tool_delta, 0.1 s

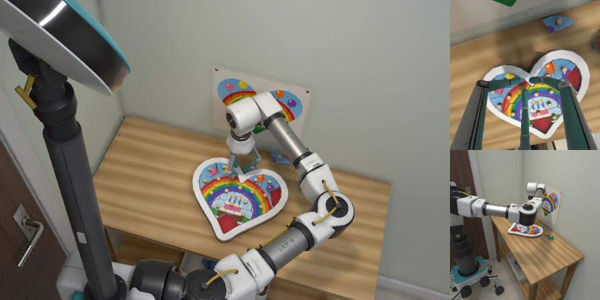R 72 1412 901, 1 100 3, 47 2 -88, 22, tips 0 -17 200, 15 8 200, -15 9 199. Base. Camera 1472, 2 82 57, 100 -2 0

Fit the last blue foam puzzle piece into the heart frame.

R528501500503505452499t500500500i500500500m500500500 B500500500
